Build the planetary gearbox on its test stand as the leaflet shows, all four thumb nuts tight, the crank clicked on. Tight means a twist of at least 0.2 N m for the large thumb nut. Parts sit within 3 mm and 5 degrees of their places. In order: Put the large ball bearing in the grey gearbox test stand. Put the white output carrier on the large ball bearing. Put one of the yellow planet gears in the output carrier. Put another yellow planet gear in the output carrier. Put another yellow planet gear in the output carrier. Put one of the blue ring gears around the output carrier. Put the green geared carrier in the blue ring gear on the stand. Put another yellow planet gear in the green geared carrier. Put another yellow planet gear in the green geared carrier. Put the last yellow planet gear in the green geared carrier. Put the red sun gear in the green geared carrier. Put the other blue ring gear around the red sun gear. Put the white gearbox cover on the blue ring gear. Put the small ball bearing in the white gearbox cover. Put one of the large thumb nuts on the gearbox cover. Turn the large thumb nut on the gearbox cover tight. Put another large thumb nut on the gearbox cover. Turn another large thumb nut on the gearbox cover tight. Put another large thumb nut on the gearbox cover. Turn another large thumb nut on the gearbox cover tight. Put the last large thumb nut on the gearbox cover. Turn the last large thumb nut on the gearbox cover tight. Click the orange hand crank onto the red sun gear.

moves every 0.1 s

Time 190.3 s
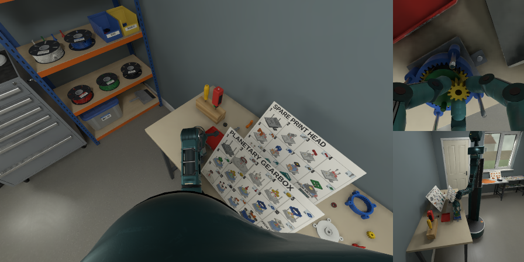C556 R502694355500600501470501405021t500481652i516509652m484509652e499643272

R500503500i487492493m512489493
R500504500i487492493m512489493
R500504499i487492493m512489493
R500504499i487492493m512489493
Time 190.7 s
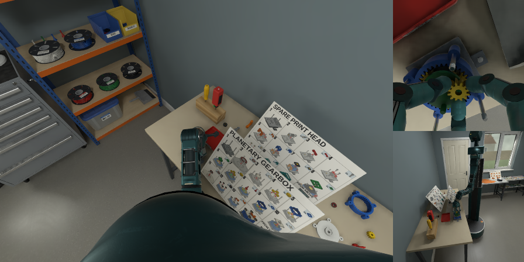C556 R502695355500600501470501405021t500481652i516509652m484509652e499643272

R500503500i487492493m512489493
R500502500i487492493m512489493
Ri487492493m512489493
Ri487492493m512489493
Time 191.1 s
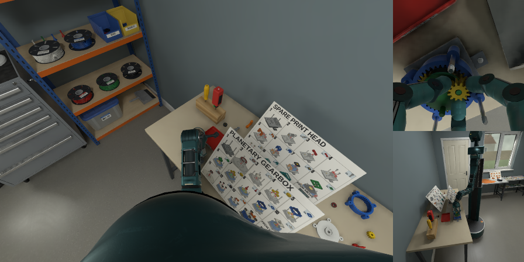C556 R502696355500600501470501405021t500481652i516509652m484509652e499643272

Ri487492493m512489493
Rt500509496i490494495m509492495
Rt500503499i497498499m503497499
Rt500499500i501500500m499500500
Rt500499500
Rt500498500i501501500m499501500
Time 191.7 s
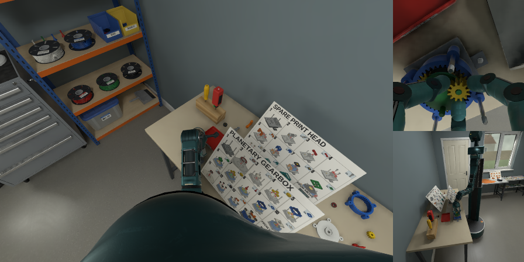C556 R502696355500600501470501405024t500480653i518510652m482510653e499643272

Rt500498500i502501500m498501500
Rt500496500i503502500m497502500
hold
hold
hold
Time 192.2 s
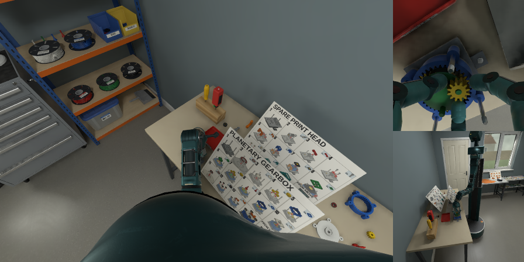C556 R502696355500600501470501405031t500476653i521512652m479512653e499643272

R500498500
R500492500
R500484500m499500500
R500476500
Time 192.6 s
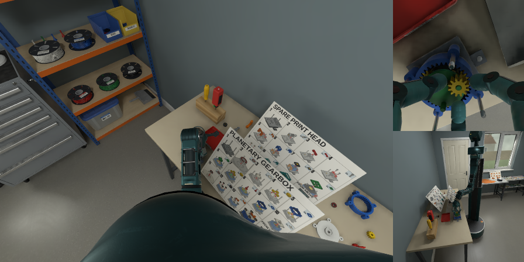C556 R502693355500600501470501405032t500475653i521512652m479512653e499643272

R500472500
R500480500
hold
hold
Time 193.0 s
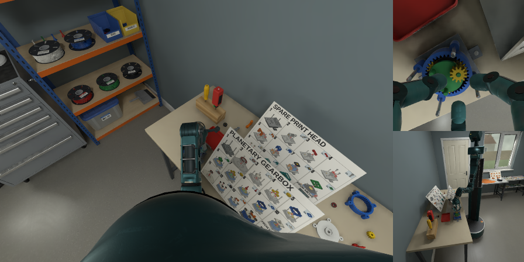C556 R502685355500600501470501405032t500475653i521512652m479512653e499642273

hold
R499492496500502498500t500495500i505503500m496503500
R498483490500505497500t500489500i510506500m491505500
R502474482500509498500t500484500i514508500m486508500
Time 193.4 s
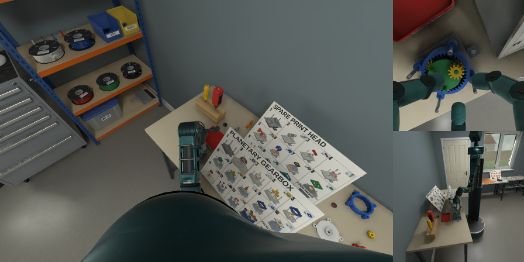C556 R502683354502600501468502405037t500473653i523513652m477513653e498642272

R508470475500513498500t500483500i516509500m484509500
R515467470500515498500t500482500i516509500m484509500
R519467467500516498500t500482500i516509500m484509500
R523468466500517498500t500485500i514508500m486508500
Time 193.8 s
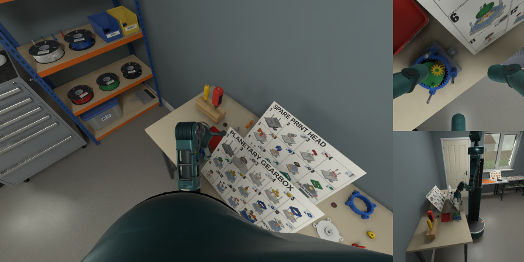C556 R507668342505600502449504414084t500449653i543525653m457525653e498644268

R525470467501517497500
R527472469501517496500
R530474469500517496500
R531475471500517496500
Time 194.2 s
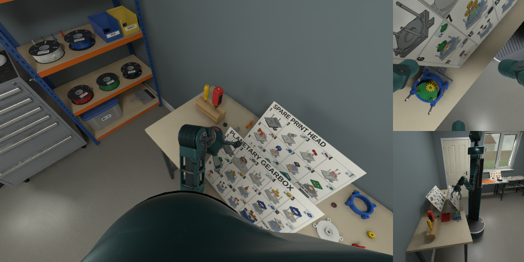C556 R518656328510599503430509430104t500440653i552530653m448530653e500645265

R531476472500517495500
R530477472501517494500
R529478472501516493500
R525481476500514494500
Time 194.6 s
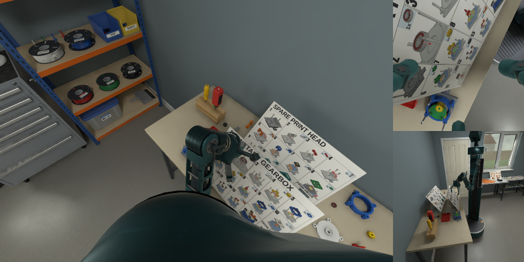C556 R531646317518598502416516448104t500440653i552530653m448530653e502644266

R521484480500511494500
R515489486500508495500
R509493491500505497500
R504496496
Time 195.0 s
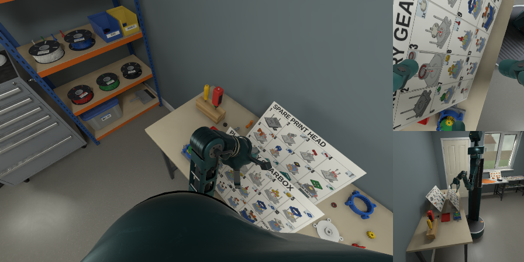C556 R538641310524597500411522459104t500440653i552530653m448530653e503644267

hold
hold
hold
B498500497
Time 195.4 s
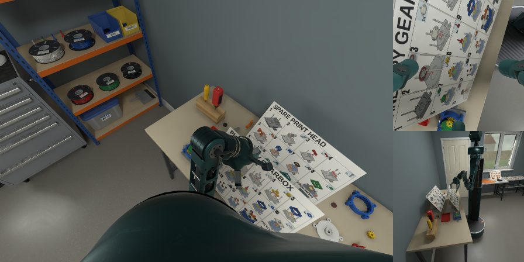C556 R538641310524597500411522460104t500440653i552530653m448530653e503644267

B492500487
B483500472
R502499497500501500500 B474501457
B466502445
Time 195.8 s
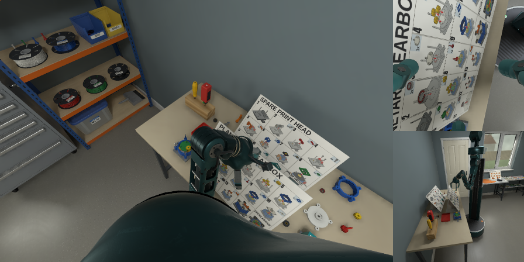C556 R538641309524597499411522460104t500440653i552530653m448530653e502644268

B460502436
B456503430
B453503425
R499500500 B453503423
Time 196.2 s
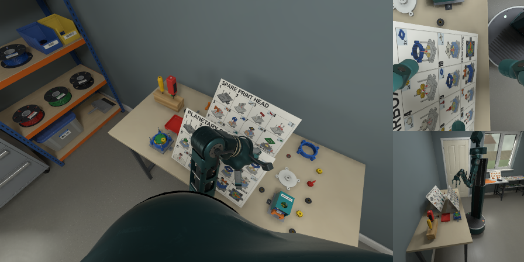C556 R538641310524597499411522460104t500440653i552530653m448530653e501644270

B454503426
B457503430
B462502439
B469502450
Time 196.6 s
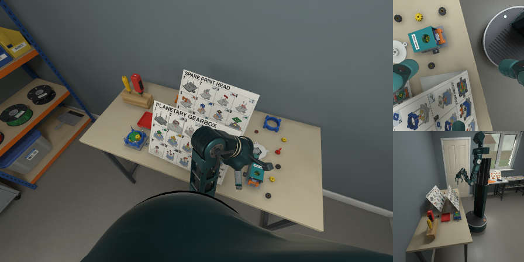C556 R538641310524597499411522461104t500440653i552530653m448530653e503644268

B476501463
B485501477
R498501503
R498501503
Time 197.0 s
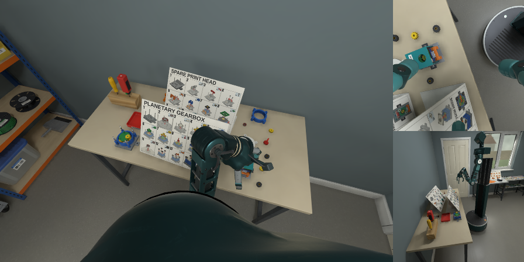C555 R538641310524597500411522461104t500440653i552530653m448530653e503644268

hold
R499500502
hold
hold
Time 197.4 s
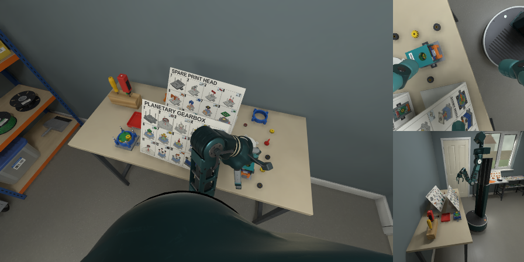C556 R538641310524597499411522460104t500440653i552530653m448530653e503644267

hold
hold
hold
B501500499
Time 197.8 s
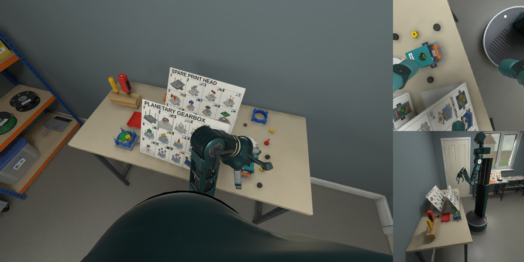C556 R538641310524597499411522460104t500440653i552530653m448530653e503644267

B506500492
B515500480
B525499464
R500501504 B534498450
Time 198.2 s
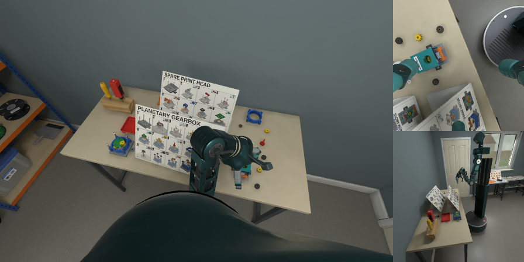C555 R538641311524597500411522461104t500440653i552530653m448530653e503644270

B543497439
B550497432
B554496425
B556495421
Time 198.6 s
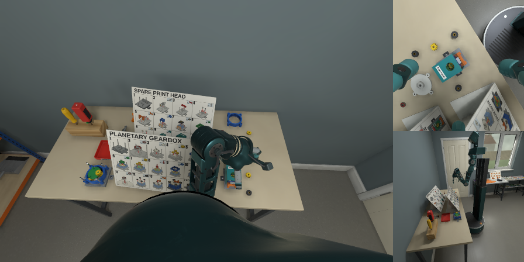C556 R538641310524597499411522460104t500440653i552530653m448530653e504644268

B557495421
R502500500 B556496425
B553496429
B548496435
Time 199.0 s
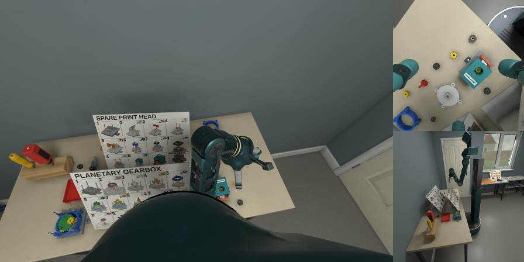C556 R539641310524597499411522460104t500440653i552530653m448530653e504644267

B541497445
B533498458
B524498470
R500499497 B514499483
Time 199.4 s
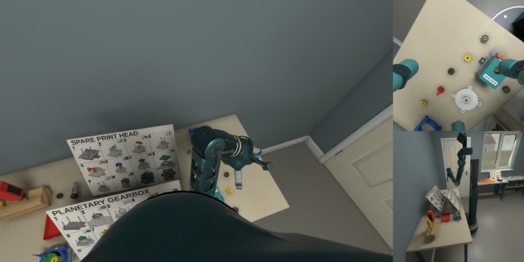C556 R539641310524597499411522460104t500440653i552530653m448530653e503644267

R499499497
hold
hold
R500500499
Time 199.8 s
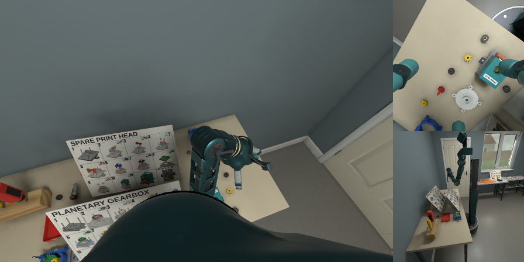C556 R538641310524597499411522461104t500440653i552530653m448530653e503644268

hold
hold
hold
hold
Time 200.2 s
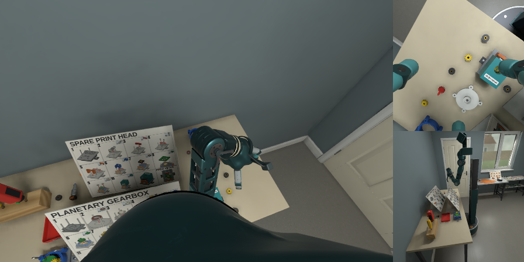C556 R538641310524597499411522460104t500440653i552530653m448530653e503644267

hold
R504508502499498500500t500506500i496498500m503498500 B500500500
R509519506497496500500t500512500i491495500m508495500
R513531507496494500500t500512500i490494500m510494500
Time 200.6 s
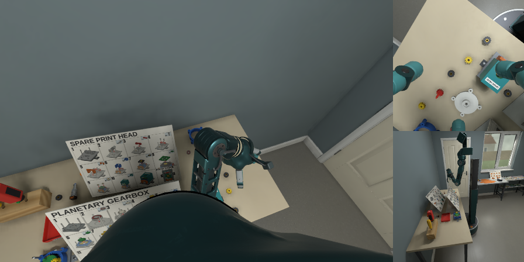C556 R541646311524597497412520456091t500448653i547527653m452527653e503644265

R515539507496493500500i490494500m510494500
R513545505497493502500t500506500i490494500m510494500
R509548503498493505500t500510500i490494500m510494500
R505551499500494507500t500512500i490494500m511494500
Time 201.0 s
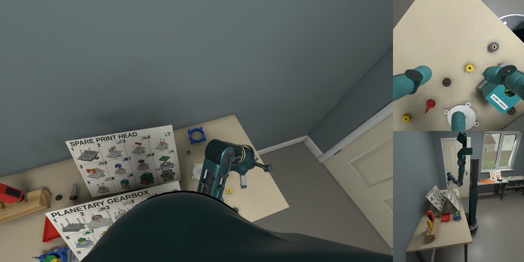C556 R545665313519598495416514447066t500458653i535520653m464521653e503646255

R501552497501495508500t500513500i489494500m511494500
R496552494502497509500t500513500i489494500m511494500
R493549492503498509500t500504499i498499499m502499499
R491545491503499509500t500506498i494496498m507496498
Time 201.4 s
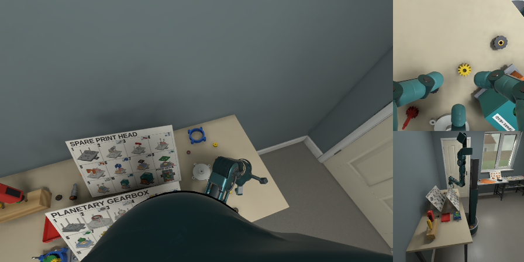C556 R543687311507600497417504444044t500470652i526515652m474515653e500647245

R490539492503500508500t500503500i498499500m503498500
R494530495503500505500t500504500i497498500m504498500
R498522498t500503501i498499501m502499501
R500511500t500503499i495497499m505497498
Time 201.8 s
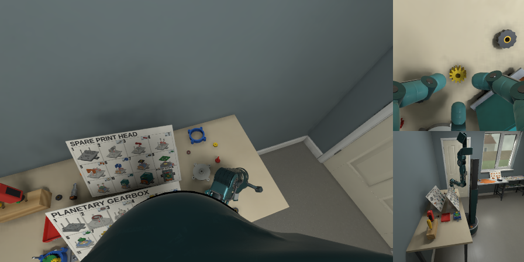C556 R541698309500600500417500444036t500474652i523513652m477513652e497647240

R500504500500500500500t500501500i499500500m501499500
Ri499500500
hold
R499501500
R499509500
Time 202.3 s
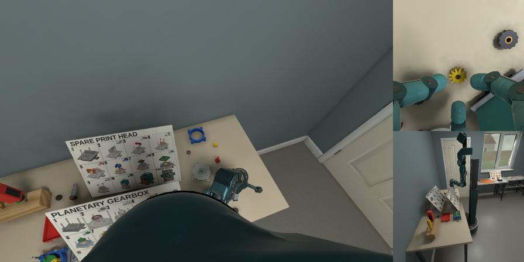C556 R541699309500600500417500444033t500475652i522512652m479512652e497647240

R499517501
R500520501
R500519501
R500515500
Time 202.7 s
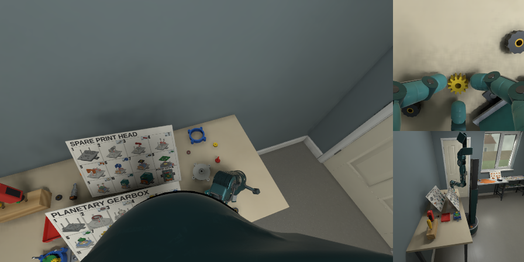C556 R541706309500600500417500444033t500475652i522512652m479512652e497647240

R500510500
R500505499
hold
hold
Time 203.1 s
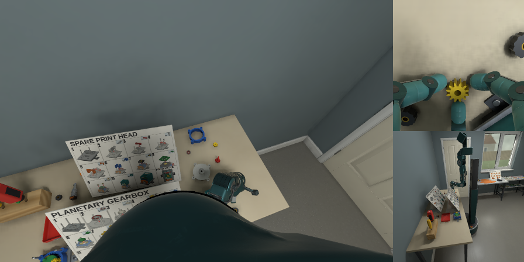C556 R541709309500600500417500444033t500475652i522512652m479512652e497647240

hold
Rt500504500i497498500m504498500
hold
Rt500504500i496498500m504498500
Rt500504500i496498500m504498500
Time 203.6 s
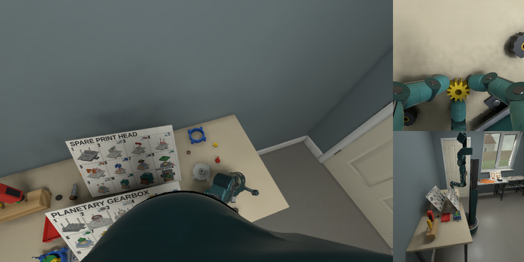C556 R541709309500600500417500444026t500479652i519511652m482510652e497647240

Rt500504500i496498500m504498500
Rt500501500i499500500m501499500
Rt500504498i494497497m507496497
Rt500509495i489493493m512493493
Rt500512494i485492492m515491491
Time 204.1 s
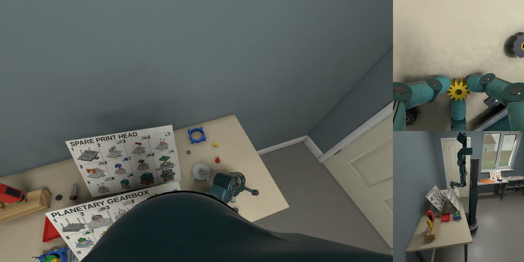C556 R541709309500600500417500444023t500480652i517510652m483510653e497647240

hold
hold
hold
R500489501
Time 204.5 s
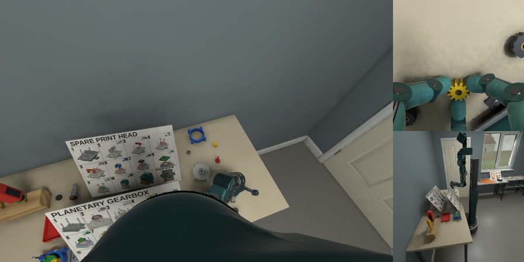C556 R541709309500600500417500444021t500481652i516509651m484509652e497647240

R500478501
R499470504500499500500
R496466508499497500500
R489462516499493499500
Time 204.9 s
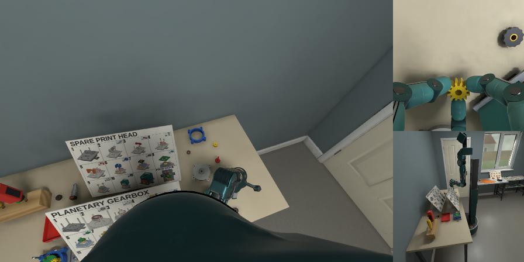C556 R540698311500600500418500442021t500481652i516509651m484509652e498647241

R480461521499489499500
R469465522499487500500
R460472519499486501500
R453478515500485501500
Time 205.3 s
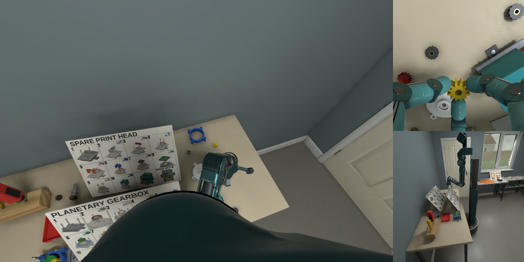C556 R530684318502600499428501431021t500481652i516509651m484509652e500647246

R450481512500485501500
R448485509499485501500
R446488507499486501500
R446490505499486502500
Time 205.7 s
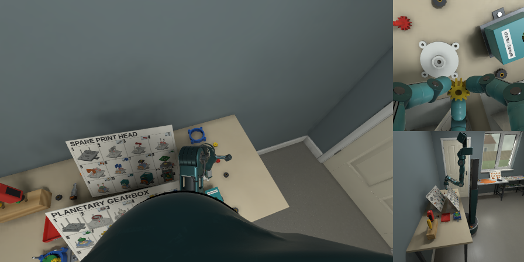C556 R509677323502600499445500417021t500481652i516509651m484509652e499647249

R446491504500487502500
R446492502500487502500
R445492499500487502500
R445492497500487502500
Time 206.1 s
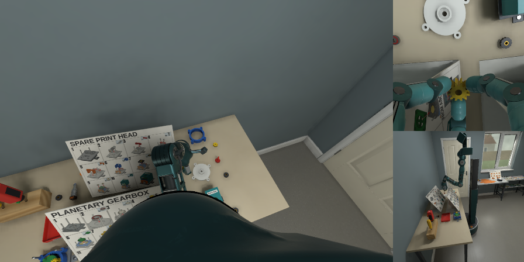C556 R484672324501600499464499407021t500481652i516509651m484509652e496647253

R445493495500487502500
R446494493500488502500
R446495491499488501500
R446495490499488501500
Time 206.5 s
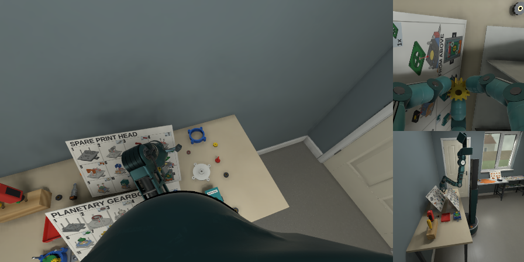C556 R464670321500600499479499402021t500481652i516509651m484509652e490646257

R446495490500488502500
R447495489500489502500
R447496488500489501500
R447496486499489501500
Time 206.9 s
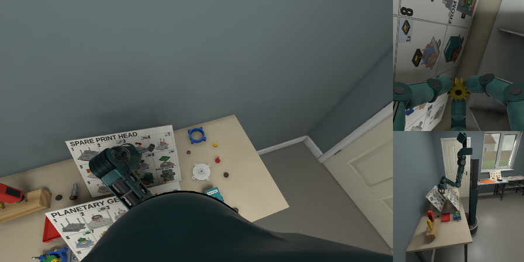C556 R438668316499600499498499400021t500481652i516509651m484509652e481643261

R447495485499489501500
R448495484499489501500
R448495484500489501500
R448495484500489501500
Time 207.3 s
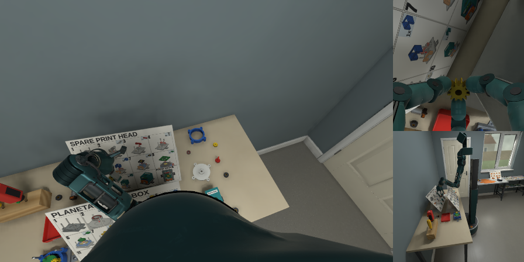C556 R416666309499600498514498401021t500481652i516509651m484509652e469639263

R448494483500489501500
R449494481500489501500
R449495480500489501500
R450495478500489501500
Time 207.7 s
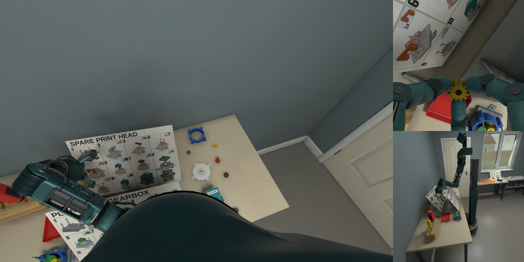C556 R397664302499600498528498404021t500481652i516509651m484509652e456633263

R450495477500488501500
R452495475500488501500
R454496472500488501500
R458498467500488500500
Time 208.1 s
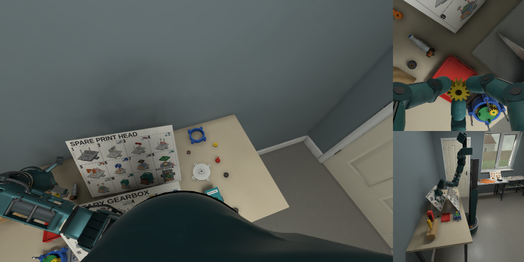C556 R376662292500600498544498410021t500481652i516509651m484509652e443624260

R464500462500488500500i488492494m514491492
R475503455500488501500
R485506449500489502500
R495509446500491501500
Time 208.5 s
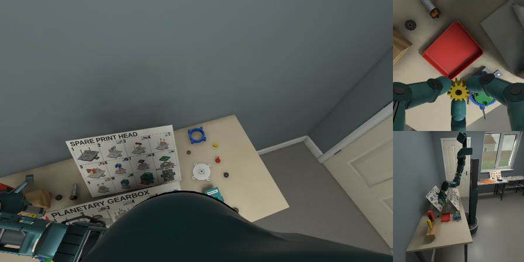C556 R363663272500600498560498420021t500481652i516509651m484509652e438620252

R501511447501491501500
R507515449501492500500
R512520453501492499500
R514525457500492500500
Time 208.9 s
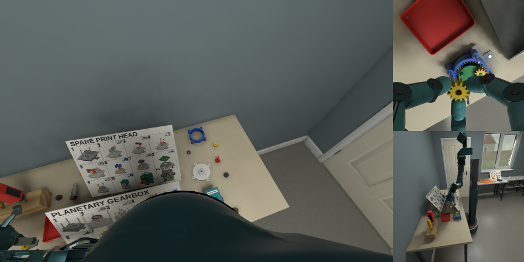C556 R365669250500600500570500428021t500481652i516509651m484509652e442625242

R512527462500493501500
R509524474500495501500
R505519486500497500500
R502511495500498500500
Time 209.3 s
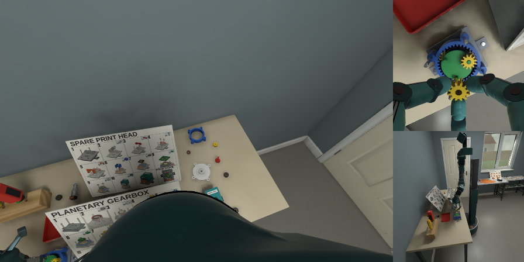C556 R369679239499600500575500434021t500481652i516509651m484509652e447629237

hold
hold
R500500500
R499501501
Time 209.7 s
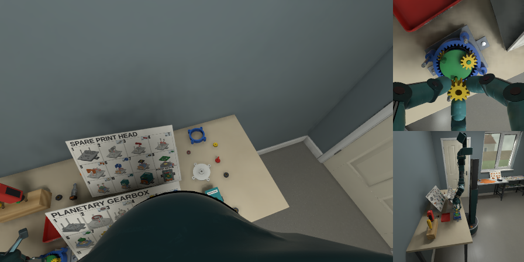C556 R369680238499600500576501435021t500481652i516509651m484509652e448629237

R494505506500501500500
R488510511
R486518512500501500500
R488522510500501500500
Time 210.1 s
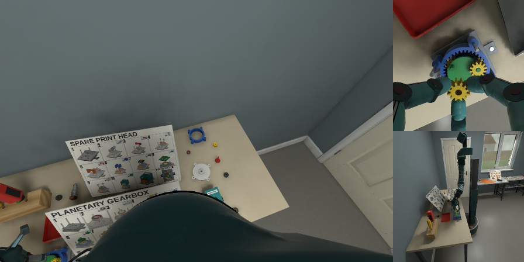C556 R365685242500600500575500434021t500481652i516509651m484509652e444626238

R494522506
R498517502
R500510500500500501500
hold
